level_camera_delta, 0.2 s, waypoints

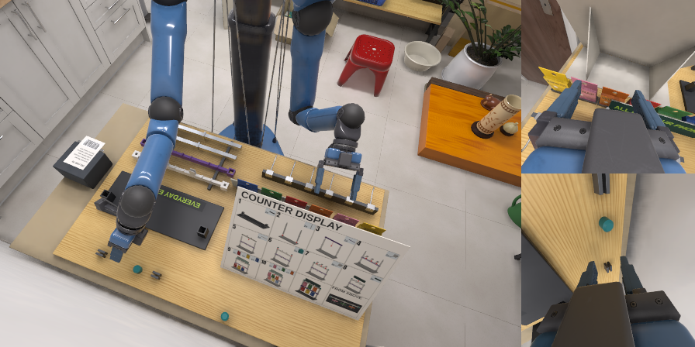R -344 832 200, -41 86 -30, -19 -40 -90, 44. L 256 746 350, -16 50 -85, -98 0 19, 94. Base. Camera 1763, 5 88 48, 100 -5 0

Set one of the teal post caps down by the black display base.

R504499495502485511500 L500500500 B500500500
